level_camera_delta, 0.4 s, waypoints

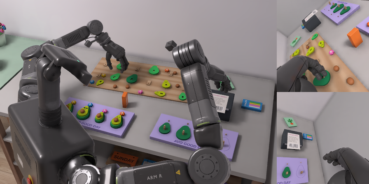R 197 706 851, 0 100 0, 83 0 56, 96, tips 15 -12 123, 21 106 124, 4 106 125, -13 107 122, -28 104 102. L -138 947 1345, 0 100 -1, -92 1 39, 46, tips 15 -16 124, 24 -77 126, 6 -77 125, -10 -40 66, -21 -39 59. Base. Camera 1034, -2 63 77, 100 3 0

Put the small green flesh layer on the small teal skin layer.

R500500500500500500500 L479532525501501501501t500500500i500500500m500501500r500500500l500500500 B500500500
